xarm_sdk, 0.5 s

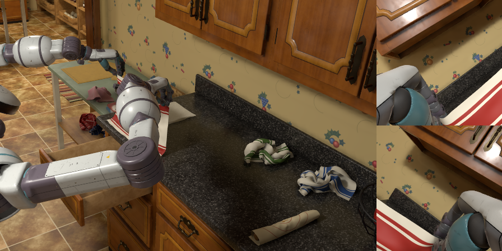R 833 -55 1165, 49 12 -86, 84 20 50, 0, tips 22 52 153, 30 66 155, 5 58 153. L 835 323 1156, 48 -12 -87, -84 21 -50, 0, tips 13 -52 153, 30 -57 153, 9 -69 158. Base. Camera -138 -1414 1957, 56 68 -47, 79 -61 6
right.set_servo_cartesian([833.5, -54.6, 1164.9, 149.7, -0.3, 103.3])
right.set_gripper_position(0)
right.move_thumb(21.9, 52.1, 153.2)
right.move_index(30.2, 66.4, 155.3)
right.move_middle(4.8, 57.9, 152.9)
left.set_servo_cartesian([835.3, 322.7, 1156.4, -150.3, -0.2, -104.0])
left.set_gripper_position(0)
left.move_thumb(13.3, -52.0, 152.6)
left.move_index(29.7, -57.3, 153.1)
left.move_middle(9.3, -68.6, 158.1)
base.move(0.0, 0.0, 0.0)

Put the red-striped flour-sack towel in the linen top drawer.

right.set_servo_cartesian([878.6, -54.6, 1134.0, 151.0, -0.5, 103.3])
right.set_gripper_position(1)
right.move_thumb(25.1, 84.6, 138.3)
right.move_index(28.2, 42.6, 144.4)
right.move_middle(6.7, 49.6, 148.2)
left.set_servo_cartesian([879.6, 323.2, 1125.0, -151.5, 0.0, -104.1])
left.set_gripper_position(4)
left.move_thumb(25.4, -86.8, 137.7)
left.move_index(28.1, -38.4, 143.7)
left.move_middle(6.4, -50.0, 148.9)
base.move(-0.1, 0.0, 0.0)
